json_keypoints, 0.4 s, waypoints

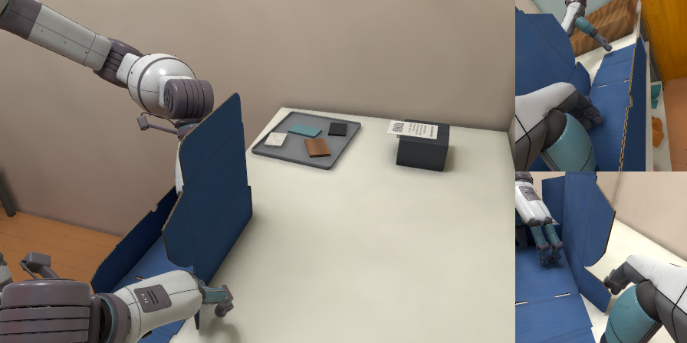R 696 271 842, -31 17 -94, 21 97 10, 119, tips 21 -14 152, 30 128 154, 6 130 154. L 499 448 822, 1 0 -100, -87 50 -1, 90, tips 19 -2 153, 30 -111 155, 5 -114 154. Base. Camera 1113 106 1370, -65 54 -53, 66 75 -5
{"right": {"points": [733.7, 250.9, 954.0, 681.8, 203.2, 834.6, 711.1, 338.3, 848.7], "thumb": [21.2, -13.6, 151.6], "index": [30.1, 128.2, 154.1], "middle": [5.9, 130.4, 154.4]}, "left": {"points": [497.1, 447.4, 942.0, 451.3, 475.0, 821.4, 546.3, 420.4, 822.6], "thumb": [18.8, -2.4, 152.5], "index": [29.6, -111.1, 154.8], "middle": [5.4, -113.6, 154.1]}, "base": [0.0, 0.0, 0.000]}

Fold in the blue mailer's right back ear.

{"right": {"points": [692.4, 215.1, 955.7, 659.4, 159.7, 832.9, 680.6, 296.6, 844.1], "thumb": [21.2, -13.7, 151.5], "index": [30.1, 130.3, 153.9], "middle": [5.9, 130.7, 154.8]}, "left": {"points": [495.7, 448.1, 926.1, 449.2, 475.0, 805.8, 543.4, 420.9, 806.4], "thumb": [21.6, -3.7, 153.0], "index": [29.4, -111.9, 154.7], "middle": [5.5, -112.8, 154.9]}, "base": [0.0, 0.2, 0.000]}
